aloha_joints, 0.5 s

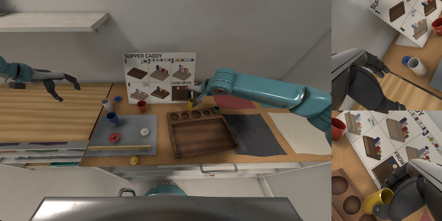R joints 82 43 -85 109 50 -62 49, 530 -130 936, 1 0 -100, 92 40 1, 30, tips 16 22 124, 21 67 125, 4 68 125. L joints 64 75 -51 88 93 -61 -18, 524 451 1002, 0 -1 -100, -91 42 0, 70, tips 15 -4 125, 21 -90 126, 4 -89 125. Torso joints 307. Base. Head 0 52. Camera 144 0 1356, 62 0 -79, 0 -100 0
[1.123, 1.314, -0.888, 1.534, 1.618, -1.067, -0.308, 0.73, 0.015, -0.004, 0.125, 0.021, -0.090, 0.126, 0.004, -0.089, 0.125, 1.430, 0.753, -1.489, 1.898, 0.869, -1.077, 0.864, 0.32, 0.016, 0.022, 0.124, 0.021, 0.067, 0.125, 0.004, 0.068, 0.125, 0.307, 0.000, 0.000, 0.000, 0.002, 0.907]

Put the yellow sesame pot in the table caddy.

[1.121, 1.312, -0.890, 1.532, 1.617, -1.065, -0.310, 0.73, 0.015, -0.004, 0.125, 0.021, -0.090, 0.126, 0.004, -0.089, 0.125, 1.406, 0.979, -1.483, 1.888, 0.959, -0.939, 0.701, 0.16, 0.016, 0.036, 0.121, 0.020, 0.061, 0.123, 0.004, 0.061, 0.123, 0.309, 0.000, 0.000, 0.000, 0.000, 0.907]
